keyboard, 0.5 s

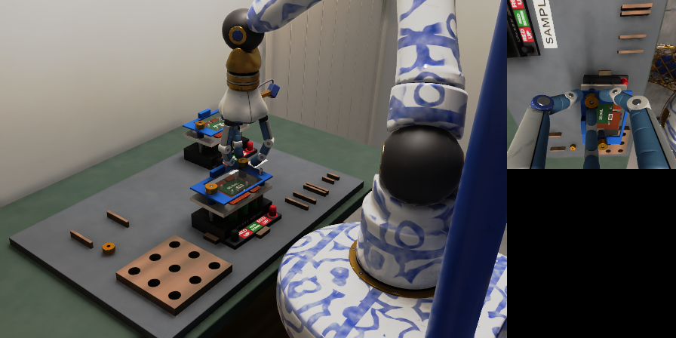R -13 506 959, 0 100 0, 34 0 -94, 30, tips 0 -23 147, 19 11 147, -20 12 147. Base. Camera 630, 1 48 88, 100 -2 0

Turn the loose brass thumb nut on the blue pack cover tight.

> f1 e7 x14 thumb 0 7 -1 index -6 -4 -2 middle 6 -4 -2
